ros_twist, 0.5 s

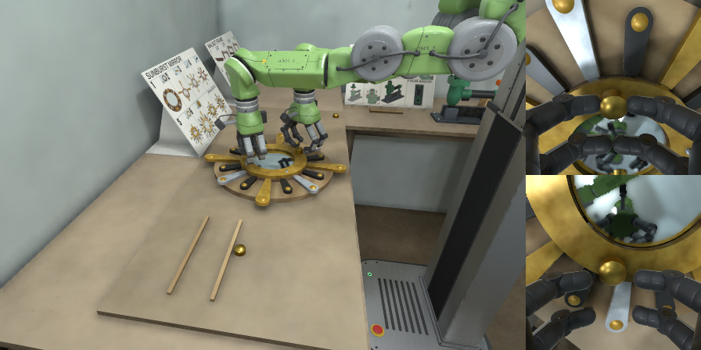R 453 -22 869, -4 -6 -100, 81 -58 0, 34, tips 19 -25 131, 18 25 130, -18 24 131, -18 -24 130. L 589 80 869, -7 -3 -100, 47 -88 0, 19, tips 19 18 131, 18 -18 131, -18 -8 126, -18 8 126. Base. Camera 420 865 1304, 15 -84 -52, -98 -17 0

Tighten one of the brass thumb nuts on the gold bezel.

right_twist: {linear: {x: 0.000, y: -0.001, z: -0.021}, angular: {x: 0.00, y: 0.00, z: 0.00}}
right_gripper: {position: 0.034}
right_thumb: {thumb_x: 0.000, thumb_y: 0.000, thumb_z: 0.000}
right_index: {index_x: 0.000, index_y: 0.000, index_z: 0.000}
right_middle: {middle_x: 0.000, middle_y: 0.000, middle_z: 0.000}
right_ring: {ring_x: 0.000, ring_y: 0.000, ring_z: 0.000}
left_twist: {linear: {x: -0.001, y: 0.002, z: -0.019}, angular: {x: 0.01, y: -0.01, z: -0.04}}
left_gripper: {position: 0.004}
left_thumb: {thumb_x: 0.000, thumb_y: 0.000, thumb_z: 0.000}
left_index: {index_x: 0.000, index_y: 0.000, index_z: 0.000}
left_middle: {middle_x: 0.000, middle_y: 0.000, middle_z: 0.000}
left_ring: {ring_x: 0.000, ring_y: 0.000, ring_z: 0.000}
cmd_vel: {linear: {x: 0.000, y: 0.000}, angular: {z: 0.000}}
